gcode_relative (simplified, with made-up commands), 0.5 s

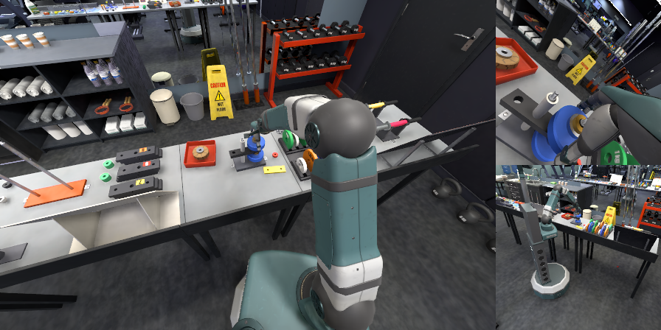R 618 268 935, 0 0 -100, 91 41 0, 87, tips 14 -4 125, 21 98 127, 3 99 126. Base. Head 11 53. Camera 13 188 1543, 60 12 -79, 19 -98 0

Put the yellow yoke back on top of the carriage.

G91 G1 X0.4 Y-0.6 Z0.1 A0.0 B0.0 C0.0 S95.8
M100 (thumb) 0.9 -4.1 -1.1
M100 (index) 0.1 3.3 -0.4
M100 (middle) 1.0 3.9 0.0
